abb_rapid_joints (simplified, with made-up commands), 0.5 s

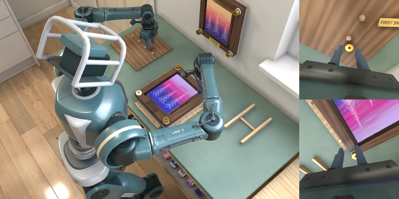R joints 86 16 -86 79 -94 92 -107, 507 -38 84, -1 1 -100, 18 98 1, 32. L joints 82 65 -88 88 88 -84 -38, 479 395 45, 0 -2 -100, 88 47 -1, 37. Torso joints 348. Base. Camera -62 -739 1261, 24 54 -81, 87 -49 -7
T_ROB_R: MoveAbsJ [85.5,16.2,-85.6,79.0,-94.2,91.9,-106.9], v10, fine, tool0;
T_ROB_R: g_MoveTo 31.6;
T_ROB_L: MoveAbsJ [81.9,64.8,-88.2,88.4,87.8,-84.1,-38.3], v10, fine, tool0;
T_ROB_L: g_MoveTo 37.4;
Set_torso [348.2];
Set_base [0.0,0.0,0.0];

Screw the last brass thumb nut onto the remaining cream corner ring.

T_ROB_R: MoveAbsJ [86.7,10.6,-86.5,65.5,-93.7,91.1,-155.0], v150, fine, tool0;
T_ROB_L: MoveAbsJ [81.9,64.8,-88.2,88.4,87.7,-84.1,-38.4], v10, fine, tool0;
Set_base [0.0,-0.2,0.0];
